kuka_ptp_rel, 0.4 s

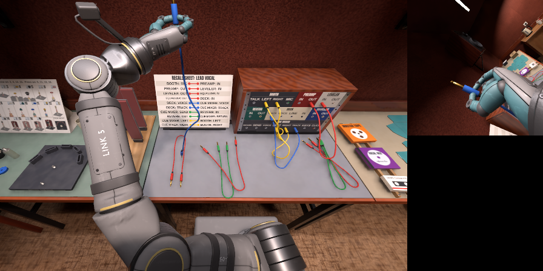R joints 78 -66 61 72 -12 63 155, 432 218 618, 97 -13 22, -13 -99 0, 1, tips 14 29 90, 16 48 91, 6 38 53. Torso joints 559. Base. Head 0 49. Camera 17 161 709, 66 0 -75, 0 -100 0

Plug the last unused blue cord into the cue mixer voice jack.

PTP_REL {A1 0.22, A2 -0.09, A3 0.19, A4 -0.52, A5 0.04, A6 0.35, A7 0.02}
GRIP(0.0)
SET_thumb({thumb_x -1.2, thumb_y 0.6, thumb_z -0.1})
SET_index({index_x 0.3, index_y -0.9, index_z 0.5})
SET_base({forward -1.1, left -110.0, turn_left -0.01})
